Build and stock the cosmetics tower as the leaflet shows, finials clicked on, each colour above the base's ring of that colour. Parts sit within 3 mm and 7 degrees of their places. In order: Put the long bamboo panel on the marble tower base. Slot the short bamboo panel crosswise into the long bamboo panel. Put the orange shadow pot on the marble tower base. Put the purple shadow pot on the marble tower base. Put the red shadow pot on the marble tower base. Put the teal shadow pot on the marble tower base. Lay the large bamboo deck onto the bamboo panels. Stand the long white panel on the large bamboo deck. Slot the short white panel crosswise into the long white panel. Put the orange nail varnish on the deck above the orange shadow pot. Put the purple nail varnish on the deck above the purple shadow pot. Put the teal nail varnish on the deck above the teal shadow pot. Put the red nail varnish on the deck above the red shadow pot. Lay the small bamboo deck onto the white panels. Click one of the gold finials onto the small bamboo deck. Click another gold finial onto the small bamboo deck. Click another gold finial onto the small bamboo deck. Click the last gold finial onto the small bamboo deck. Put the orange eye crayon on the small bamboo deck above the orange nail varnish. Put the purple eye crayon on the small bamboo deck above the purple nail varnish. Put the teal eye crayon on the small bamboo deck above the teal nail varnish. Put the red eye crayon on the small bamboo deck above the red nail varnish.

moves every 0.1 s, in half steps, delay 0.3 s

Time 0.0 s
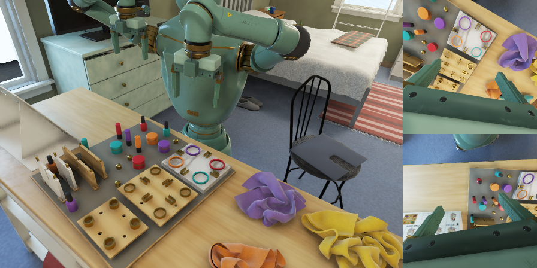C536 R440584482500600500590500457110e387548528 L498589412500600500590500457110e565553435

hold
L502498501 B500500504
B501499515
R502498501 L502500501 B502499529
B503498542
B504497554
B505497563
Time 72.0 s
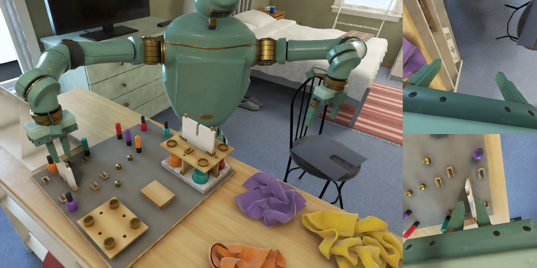C536 R406628393500600500434500425022e394579464 L605618439500600500588500547110e644574501

R502548501
R501556503
R499540502
R499516502498500499478
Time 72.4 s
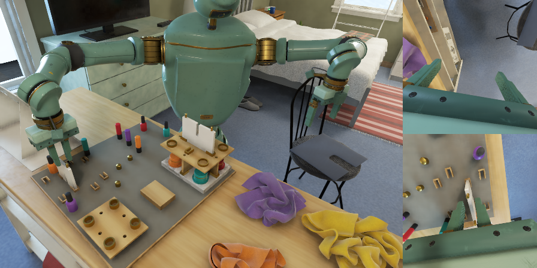C536 R406632392500600499434500425022e394580464 L605618439500600500588500547110e644574501

R500504500
R500502500500500500500
hold
hold
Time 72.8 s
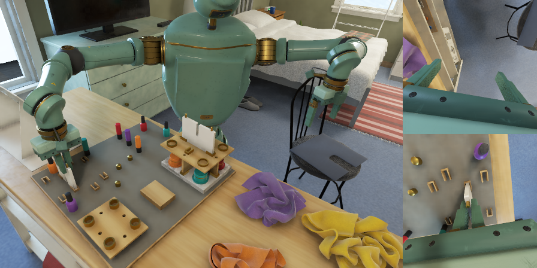C536 R406640393500600499434499425007e393584464 L605618439500600500588500547110e644574501

R499482502
R503458503500498500500
R527434509500488500500
R552426516500478500500
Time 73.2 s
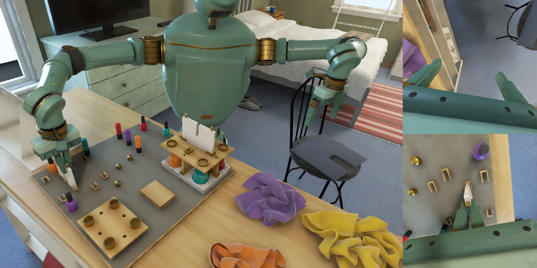C536 R406639392500600499434500425007e393584464 L605618439500600500588500547110e644574501

R569432521500470500500
R578442525502464501500
R582450527502462501500
R585454525501462498500
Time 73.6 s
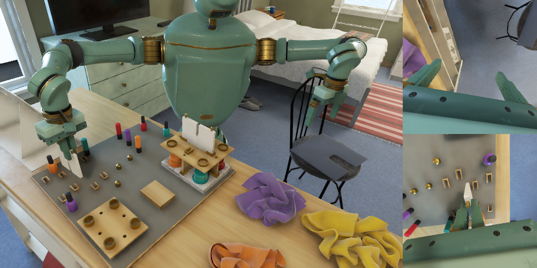C536 R413626395500600499443499418007e394579465 L606618439500600500588500547110e644574501

R585458525501462498500
R585460525500462500500
R584460527500462500500
R584460527503462499500
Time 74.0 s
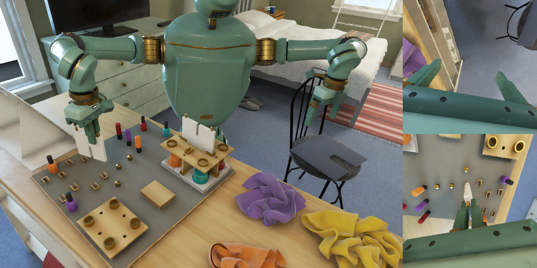C536 R431616400500600499468499405007e396573464 L606618439500600500588500547110e644574501

R583460525503462499500
R583462525500462500500
R583460525498462499500
R582460527500462500500
